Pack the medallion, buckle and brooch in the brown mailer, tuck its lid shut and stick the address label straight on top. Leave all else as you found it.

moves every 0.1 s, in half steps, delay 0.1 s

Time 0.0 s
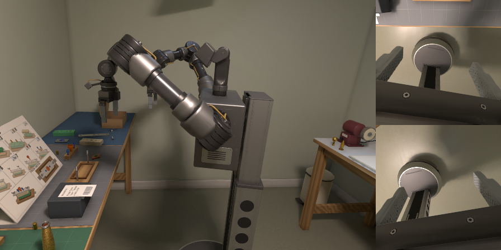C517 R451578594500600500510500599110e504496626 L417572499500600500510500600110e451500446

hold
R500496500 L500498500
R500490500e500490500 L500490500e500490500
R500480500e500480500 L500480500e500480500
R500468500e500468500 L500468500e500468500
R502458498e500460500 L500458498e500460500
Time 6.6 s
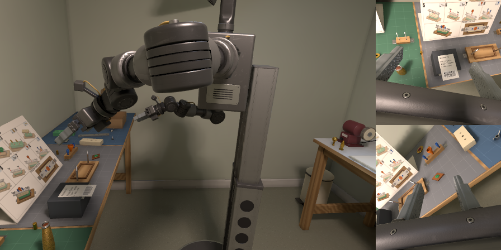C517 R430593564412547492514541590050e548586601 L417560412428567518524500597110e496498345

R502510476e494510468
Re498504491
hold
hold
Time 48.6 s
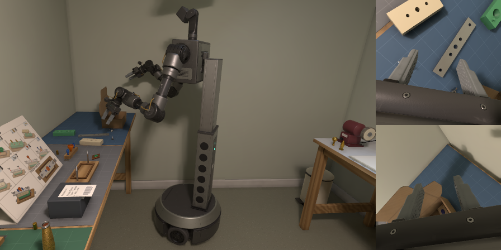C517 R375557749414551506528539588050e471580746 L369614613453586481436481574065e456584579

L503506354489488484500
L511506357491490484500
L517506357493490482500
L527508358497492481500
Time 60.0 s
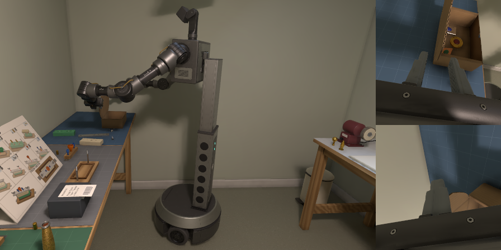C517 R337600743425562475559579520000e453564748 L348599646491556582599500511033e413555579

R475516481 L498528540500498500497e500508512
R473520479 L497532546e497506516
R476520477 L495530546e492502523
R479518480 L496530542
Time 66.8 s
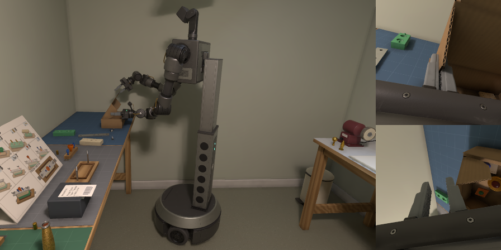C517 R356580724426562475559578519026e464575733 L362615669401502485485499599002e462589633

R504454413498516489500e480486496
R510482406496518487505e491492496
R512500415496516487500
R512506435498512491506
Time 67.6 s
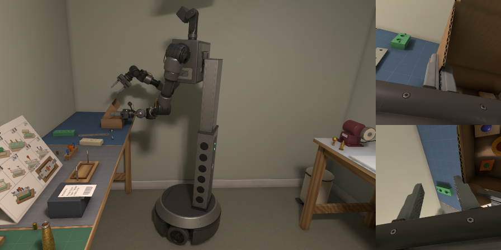C517 R361577700430569484569572509050e462574733 L362615669401501485485499599002e462590633

R528538501
R526548503
R516558501
R504564501
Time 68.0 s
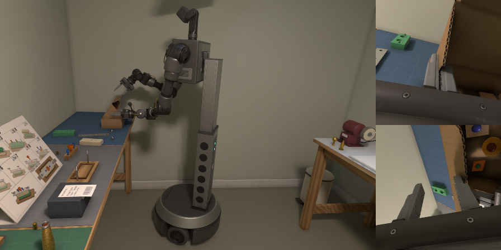C517 R366583700429569484569572509050e468578736 L362615669401500485485499599002e462589634

R488562498e502502531
R478558498498500500496e493496525
R472546497
R472538497500500500488
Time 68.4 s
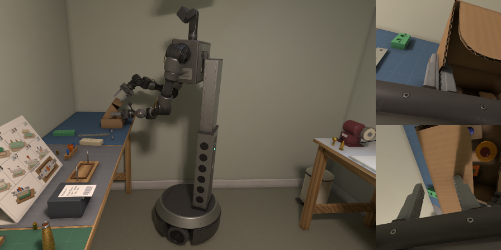C517 R365594700430569484569572509050e469579741 L362615669401501484484499599002e462590633

R472530497
R472522495500500500491
R477524494
R481530494
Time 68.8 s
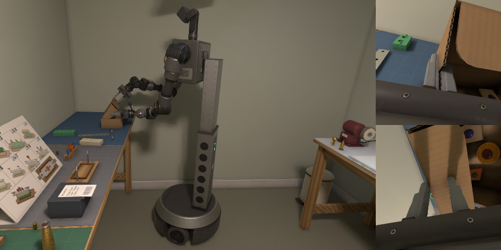C517 R361597700429568485568573509030e467577742 L362615668401501483483501599002e461589634

R483532495
R485532495
hold
hold
R491522494499496494510
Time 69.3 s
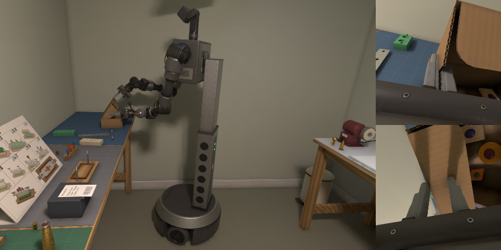C517 R360597700428567484567574508030e466577742 L362614668402502483483501599002e461589634

R497514495499494494520
R501504496501492494500
R500492498501492494500
R504488501
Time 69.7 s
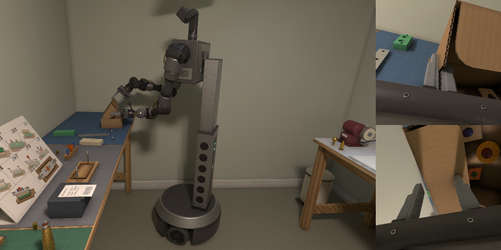C517 R360598699430569482568572511051e467577741 L362615669402502483483501598002e461589635

hold
L501502504
hold
hold
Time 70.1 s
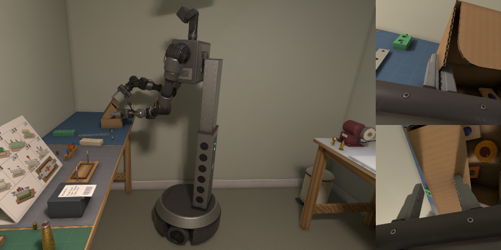C517 R361596699431570481569571512051e467577740 L362614669401502483483501599002e461589634

R484504499504496503500
R470510498507494503495
R464514499
R466514498504498503485
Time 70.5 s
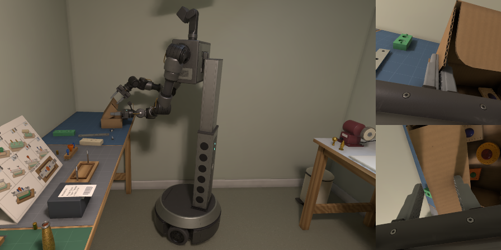C517 R358598699431570481568571516051e465576740 L362614669402502483483501598002e461589635

R472512497 L504502503
R479510494500500502493
R489508494
R496506497 L504502503
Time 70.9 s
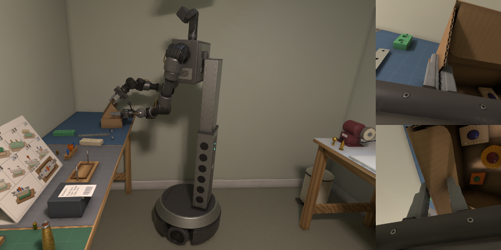C517 R354600699431570482568571516029e462573740 L362614669402502482482500598002e461589635

hold
hold
hold
L500500500500500500500 B500500500
hold
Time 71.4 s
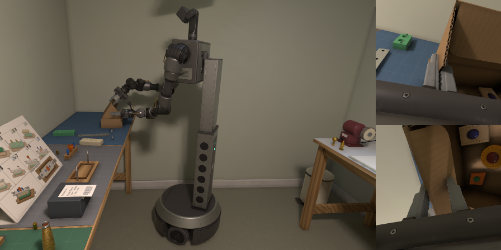C517 R354601699431570482568572516029e462573740 L362614669402502483483500598002e461589635

hold
hold
L500500500500500500500
hold
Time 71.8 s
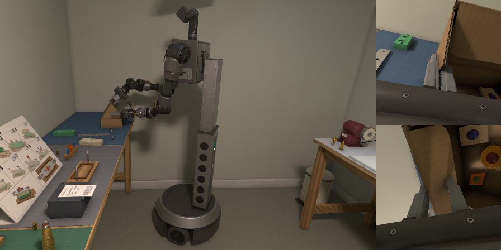C517 R354601699431570482568572516029e462573740 L362614669402503482482502598002e461589635

hold
hold
L500500500502502500518
R500500498
R502502500 L506500501504502503500
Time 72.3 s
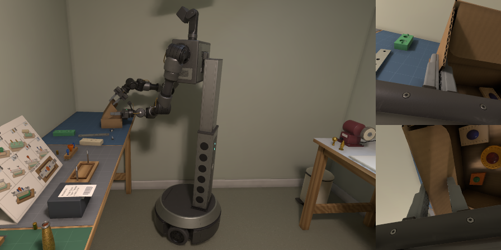C517 R354601699431570482568572516029e462573740 L362614669402503481481502598002e461589635

L531502506507506503500
L563502510507506503500e562516485
L590500511e586516488
L598494508500502502506e581512489
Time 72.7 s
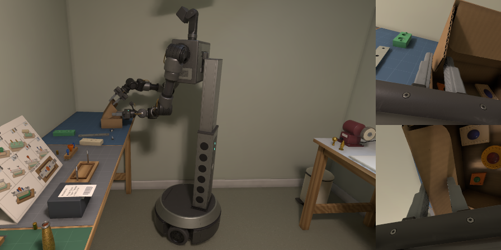C517 R354601699431570482568572516030e462574740 L367615670401502484484499599020e466591633

R506506501 L580484487e571512469
R512510502 L554476461500500500504e566512453
R523520506 L532472447e560510450
R533530508 L524474450e551504457
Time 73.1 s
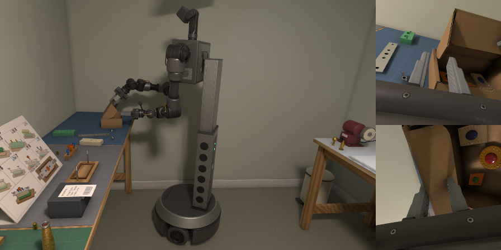C517 R355602699431570482568572516030e463574740 L382612668401502485485498599030e481593628

R539538509 L514482468e531502473
R537542509
R531542508
R527544507
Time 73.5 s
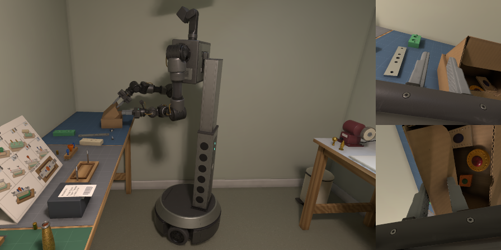C517 R361607700430569482567572516030e469579743 L386609661401502485485498599030e488594622

R521540506
R515536505500500498516
R513526505502500490500
R511518504503500482523
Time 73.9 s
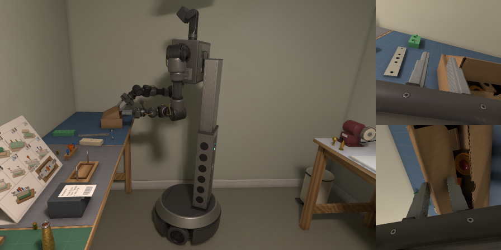C517 R366614701430569482567572516034e474581745 L386609661401502485485498599030e488594622

R510510502507500475500
R512508502507500473503
R514508503507500475500
R516508503504500480506
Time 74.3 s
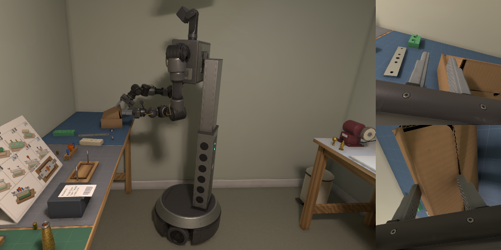C517 R368617702440578484576562518061e471580741 L385609661401502485485498599030e488594622

R509504504502500488500
R506504503
R507512503e500500508
R511522504
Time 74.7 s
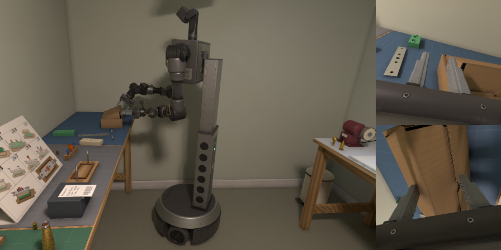C517 R370617702447584485581555520067e470579738 L385609661401502485485498599030e487594622

R513530505
R511536504
R509536504
R508534501
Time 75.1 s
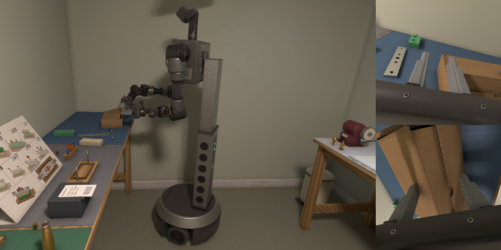C517 R372622703447584485581555520067e471580740 L385609661401502485485498599030e487594622

R506530501
R504526501
R502520500
R500516500
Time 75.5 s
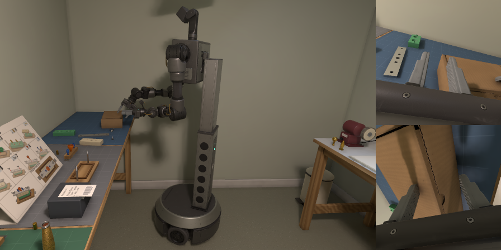C517 R373628703447584485581555519067e473581741 L385609661401502485485498599030e487594622

R500512500
hold
hold
R500506500
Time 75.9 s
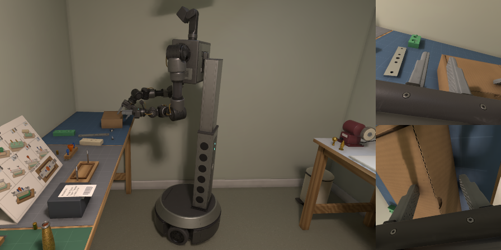C517 R373629703447583485581555519067e473581741 L385609661401502485485498599030e487594622

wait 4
L498502500
L498504500
hold
hold
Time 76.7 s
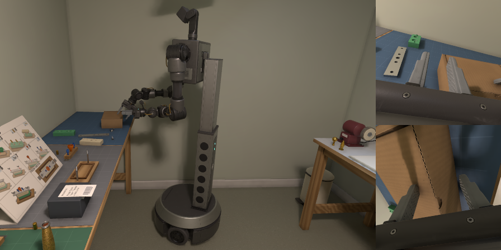C517 R373629703446583485581555519067e473581741 L385609661401502485485498599030e487594622

hold
R504478501
R512450502
R535420509e526514493
R563412520e547526487
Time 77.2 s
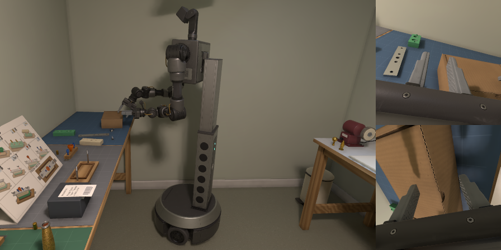C517 R374624703447584485581555520067e474582741 L385609661401502485485498599030e487594622

R587420547503506505500
R596434575504512509500
R595456599506516511500
R593468613506516511500
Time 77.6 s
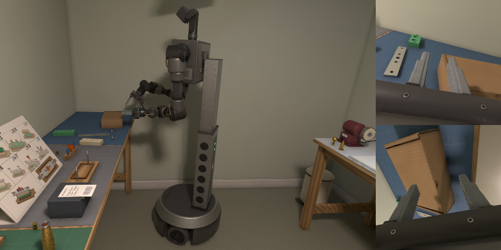C517 R390610713444582489580557517067e486588740 L385609661401502485485498599030e487594622

R587478620506518513500
R583480623505518515500e605518514
R578478625505520517500e602510540
R573474622506522520500e604498583
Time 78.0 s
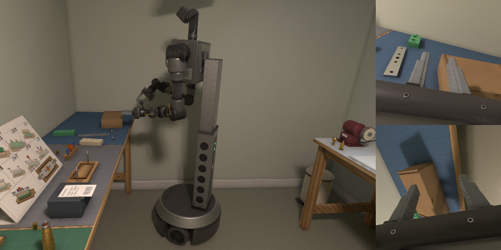C517 R406606735436577498576564510067e507593742 L385609661401502485485498599030e487594622

R550474593507520518500e591484631
R527476560505516515500e565472639
R515480539504514513500e540468609
R511488527502510509500e525478564
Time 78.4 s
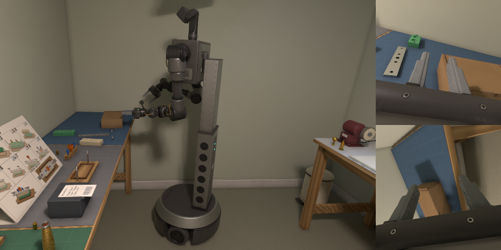C517 R415601751428569509570572504067e523591760 L385609661401502485485498599030e487594622

R507494516
hold
hold
hold
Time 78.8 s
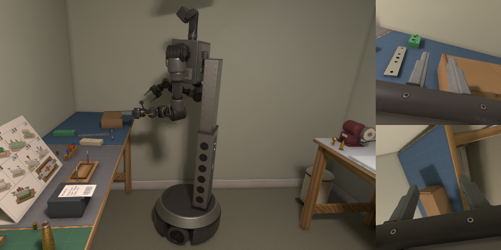C517 R416600753427567512568573502067e527589768 L385609661401502485485498599030e487594623

hold
R500500500
B498500504
B495500511
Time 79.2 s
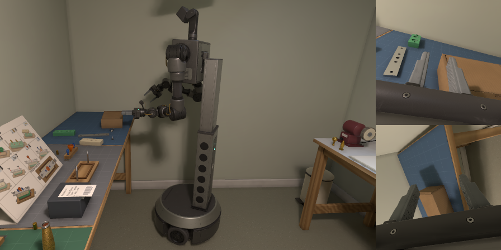C517 R416600754427567512568573502067e527589768 L385609661401502485485498599030e487594623

B492500521
L502498498 B488500531
L503498496 B484499540
R500500498 B480499549
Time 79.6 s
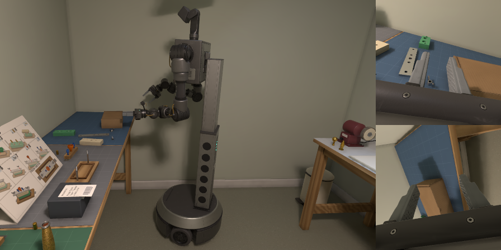C517 R414600746426567507568573507067e524589768 L390609651402502478478498598030e493594620

R501498496 L503500496 B477499556
B474499563
B471498570
R500500500 L500498498 B469498577
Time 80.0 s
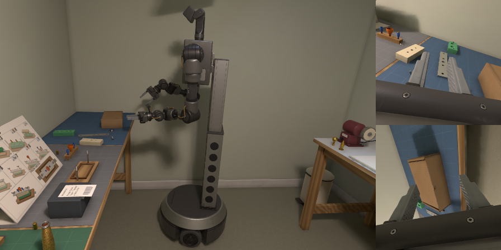C517 R412600725426567495566573518067e517589765 L404609627407502462462498593030e510594614

B468498581
L502498498 B467497582
R500500500 B466497585
B465497585
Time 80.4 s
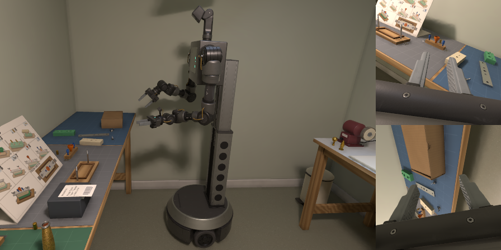C517 R415600695429567477559573533067e508589760 L430609599419502441441498581030e535594611

B466497583
B467497582
B467497581
R500500500 B469498575
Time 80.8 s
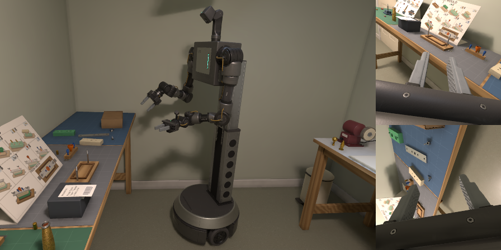C517 R426600667437567461550574546067e500589752 L464609577435502424424498565030e563594614

B471498571
B474498565
B477498559
B480499551
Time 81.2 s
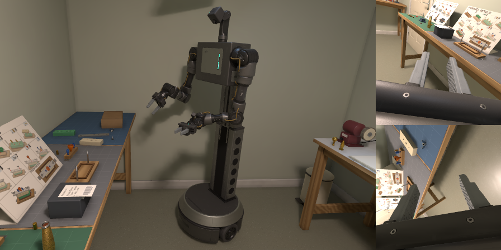C517 R440600647446567449540573555067e496589744 L495609566452502412412498548030e585594622

R500500502 L498500502 B484499541
B487499533
B490499525
R498502502 L498500500 B495499514
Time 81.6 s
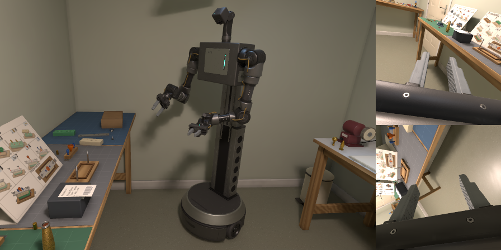C517 R449600637452567444533574559067e493589739 L512609563462502408408498538030e597594630

R498502502 L496502499 B500499506
B507499502
B516499502
B525499505
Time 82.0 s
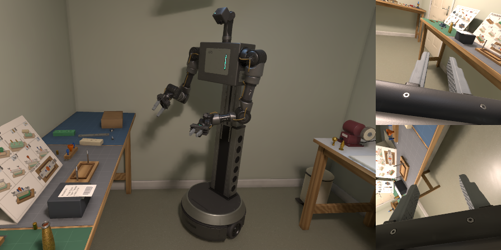C517 R448600636452567443533574559067e491589737 L512609561462502407407498538030e597594629

B534500507
B542500510
B549500508
B556500508
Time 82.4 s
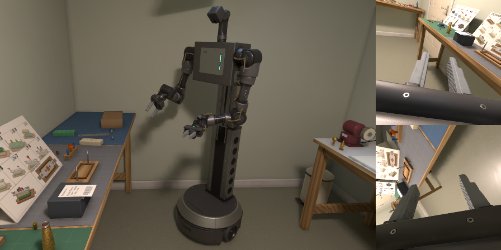C517 R436600623453567443533574559067e479589726 L500609550463502407407498537030e585594618

L498500500 B562501508
B567501509
B571501508
B574501507
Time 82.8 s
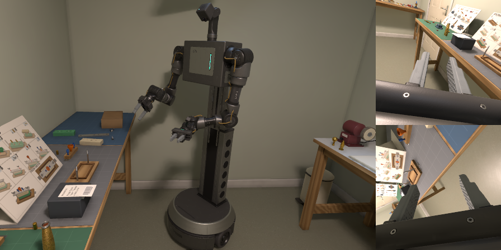C517 R419600606453567442532574560067e464589712 L485609534464502407407498536030e571594606

B574501506
B574501506
B575501505
B572501505
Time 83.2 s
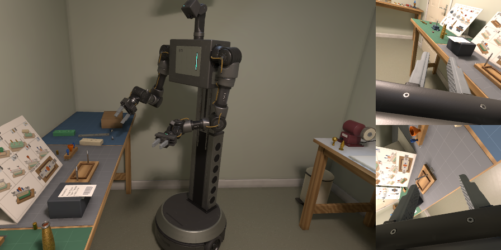C517 R395600581454567442531574560067e436589684 L462609509466502406406498534030e545594580

B569501504
B563501503
B559501502
B553501502
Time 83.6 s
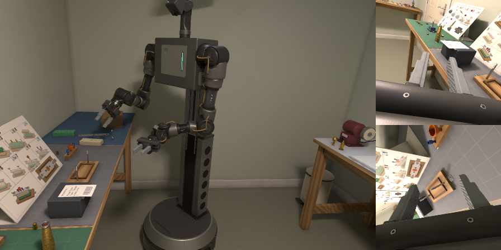C517 R378600562455567441530573561067e420589669 L446609491467502406406498533030e530594566

B546501501
B537501500
B529501499
B521501499
